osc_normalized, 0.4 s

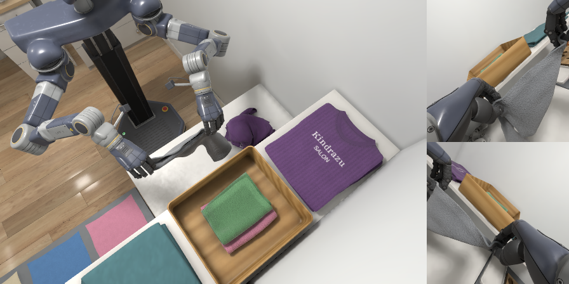R 632 -121 444, 32 9 -94, 89 30 34, 0, tips 16 44 122, 22 57 126, 4 56 125, -13 50 122, -28 52 109. L 631 121 432, 30 -13 -94, -91 25 -32, 0, tips 15 -42 123, 21 -59 126, 3 -55 125, -12 -50 121, -27 -52 109. Base. Camera 960 -88 1286, -30 21 -93, 58 81 0

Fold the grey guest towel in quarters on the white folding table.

[-0.043, 0.017, 0.038, -0.029, 0.010, 0.247, 1.00, 0.000, 0.000, 0.000, 0.000, 0.000, 0.000, 0.000, 0.000, 0.000, 0.000, 0.000, 0.000, 0.000, 0.000, 0.000, -0.065, -0.064, -0.218, -0.216, 0.167, -0.071, 1.00, 0.000, 0.000, 0.000, 0.000, 0.000, 0.000, 0.000, 0.000, 0.000, 0.000, 0.000, 0.000, 0.000, 0.000, 0.000, 0.000, 0.000, 0.000]
